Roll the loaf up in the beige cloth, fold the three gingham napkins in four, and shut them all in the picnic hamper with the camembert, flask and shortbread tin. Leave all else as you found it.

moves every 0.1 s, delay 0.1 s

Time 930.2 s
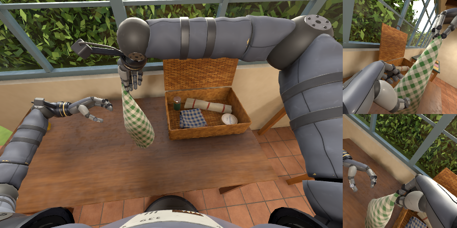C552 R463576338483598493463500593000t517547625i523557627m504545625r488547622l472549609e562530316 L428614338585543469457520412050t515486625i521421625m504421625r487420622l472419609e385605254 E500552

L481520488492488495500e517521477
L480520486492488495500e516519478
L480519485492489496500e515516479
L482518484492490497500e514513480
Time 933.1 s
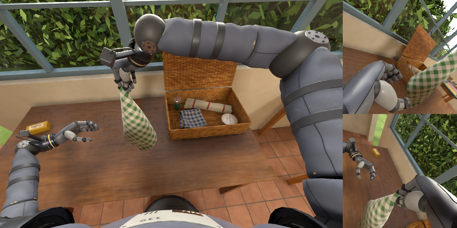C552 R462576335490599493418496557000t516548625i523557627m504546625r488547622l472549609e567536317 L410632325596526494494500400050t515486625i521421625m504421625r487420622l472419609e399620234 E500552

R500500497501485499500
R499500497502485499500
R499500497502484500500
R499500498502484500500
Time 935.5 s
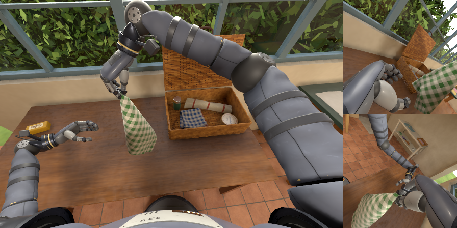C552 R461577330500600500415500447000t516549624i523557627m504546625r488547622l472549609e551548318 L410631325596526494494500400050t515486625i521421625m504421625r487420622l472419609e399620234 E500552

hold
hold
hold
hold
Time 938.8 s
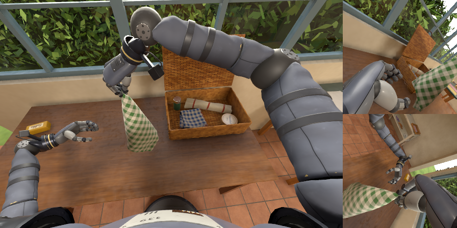C552 R461577334491594533409505459000t516549624i523557627m504546625r488547622l472549609e562546318 L410631325596526494494500400050t515486625i521421625m504421625r487420622l472419609e399620234 E500552

R502501503515505505500
R501501504514505505500
R501501504514505505500
R501501504515505505500
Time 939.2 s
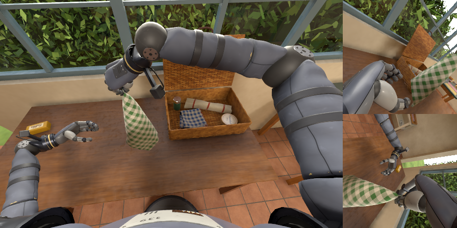C552 R462577336487584553406506468000t517549624i523557627m504545625r488547622l472549609e568544318 L410632325596526494494500400050t515486625i521421625m504421625r487420622l472419609e399620234 E500552

R501501503515505505500
R501502503514505505500
R501502504514505505500
R500502504515505505500
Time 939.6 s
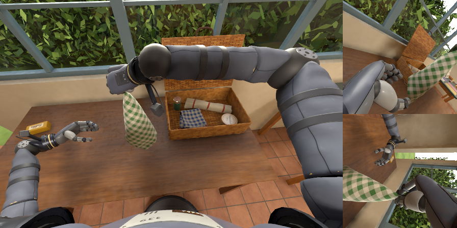C552 R462577338486570571403505476000t517549624i523557627m504545624r488547622l472549609e571545318 L410632325596526494494500400050t515486625i521421625m504421625r487420622l472419609e399620234 E500552

R500502504515505505500
R500502504514505505500
R500502504513505504500
R500501504512504504500
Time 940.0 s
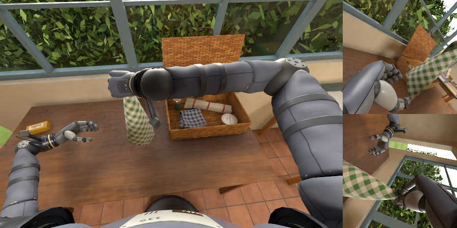C552 R462577341488552584401502484000t517549624i523558627m504545624r488547622l472549609e571551318 L410632325596526494494500400050t515486625i521421625m504421625r487420622l472419609e399620234 E500552

R500500503509503503500e497508500
R501501501505502501500
R501500500
hold
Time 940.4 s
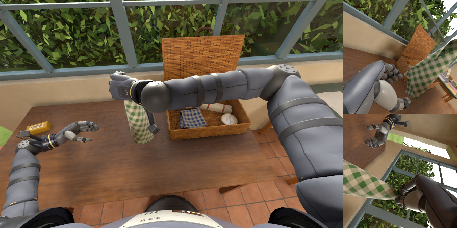C552 R462578342489542590401500488000t517549624i523558627m504545624r488547622l472549609e569555318 L410632325596526494494500400050t515486625i521421625m504421625r487420622l472419609e399620234 E500552

hold
hold
hold
hold
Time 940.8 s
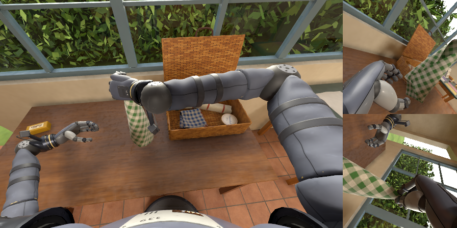C552 R462578342490542590401500488000t517549624i523558627m504545624r488547622l472549609e569555318 L410632325596526494494500400050t515486625i521421625m504421625r487420622l472419609e399620234 E500552

hold
hold
hold
hold
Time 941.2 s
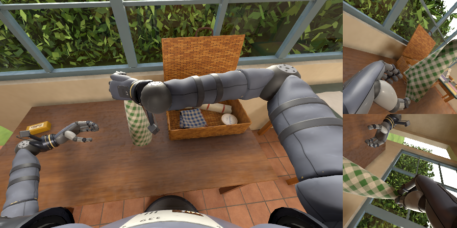C552 R462578342490542590401500488000t517549624i523558627m504545624r488547622l472549609e569555318 L410632325596526494494500400050t515486625i521421625m504421625r487420622l472419609e399620234 E500552

hold
hold
hold
hold
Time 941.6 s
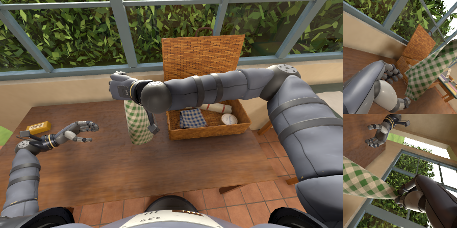C552 R462578342490542590401500488000t517549624i523558627m504545624r488547622l472549609e569555318 L410632325596526494494500400050t515486625i521421625m504421625r487420622l472419609e399620234 E500552

hold
hold
hold
hold
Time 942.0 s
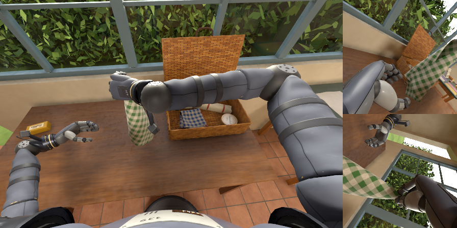C552 R462578342490542590401500488000t517549624i523558627m504545624r488547622l472549609e569555318 L410632325596526494494500400050t515486625i521421625m504421625r487420622l472419609e399620234 E500552

hold
hold
hold
hold
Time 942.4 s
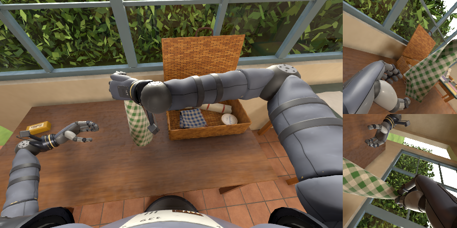C552 R462578342490542590401500488000t517549624i523558627m504545624r488547622l472549609e569555318 L410632325596526494494500400050t515486625i521421625m504421625r487420622l472419609e399620234 E500552

hold
hold
hold
hold
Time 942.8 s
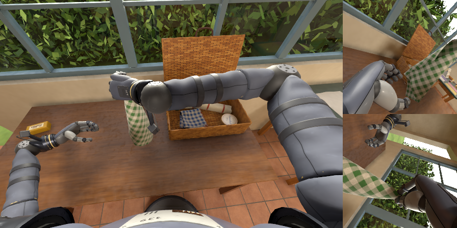C552 R462578342490542590401500488000t517549624i523558627m504545624r488547622l472549609e569555318 L410632325596526494494500400050t515486625i521421625m504421625r487420622l472419609e399620234 E500552

hold
hold
hold
hold
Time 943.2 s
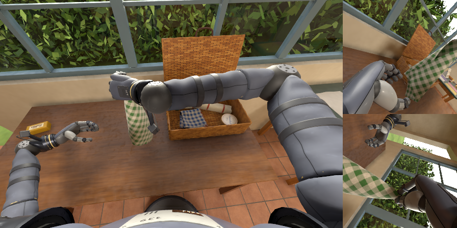C552 R462578342490542590401500488000t517549624i523558627m504545624r488547622l472549609e569555318 L410632325596526494494500400050t515486625i521421625m504421625r487420622l472419609e399620234 E500552

hold
hold
hold
hold
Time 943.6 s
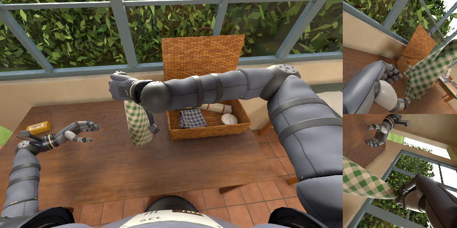C552 R462578342490542590401500488000t517549624i523558627m504545624r488547622l472549609e569555318 L410632325596526494494500400050t515486625i521421625m504421625r487420622l472419609e399620234 E500552

hold
hold
hold
hold
